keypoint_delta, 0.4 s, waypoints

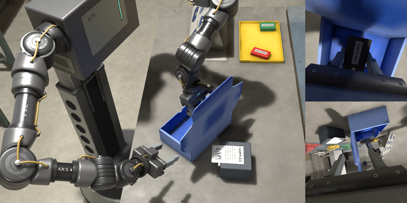R -65 1081 722, 61 47 64, -72 0 69, 65. L 64 1155 946, 19 96 -19, -70 0 -71, 53. Base. Camera 1259, -8 75 66, 99 11 0

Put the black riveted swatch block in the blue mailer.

R500500500 L493572492506499501499499496 B500500500
